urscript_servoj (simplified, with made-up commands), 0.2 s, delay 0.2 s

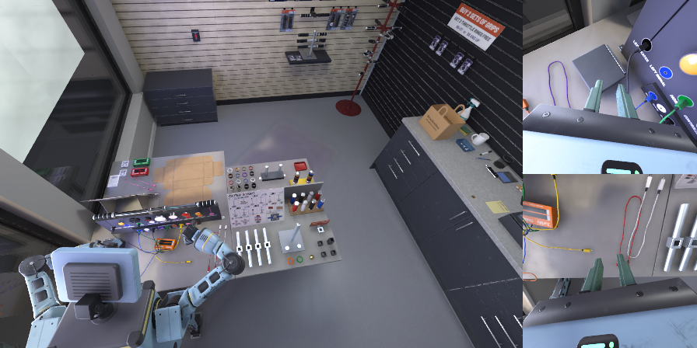R joints 138 66 -119 122 -84 79 -138, 412 -314 248, 7 2 -100, 20 -98 -1, 26. L joints 116 37 -115 118 -124 93 -48, 490 242 175, 43 44 -79, 72 -69 0, 26. Torso joints 466. Base. Camera -70 -601 1642, 56 -11 -82, -15 -99 3
right: servoj([2.4071, 1.1462, -2.0708, 2.1331, -1.4585, 1.3786, -2.4088])
right: rq_move(195)
left: servoj([2.0317, 0.6386, -2.0065, 2.0562, -2.1607, 1.6306, -0.8445])
left: rq_move(195)
set_torso([0.466])
set_base([0.000, 0.000, 0.0000])

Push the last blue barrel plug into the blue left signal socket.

left: servoj([2.0200, 0.3448, -2.0538, 1.9143, -1.6036, 1.7796, 0.0082])
set_base([0.000, 0.000, -0.0001])
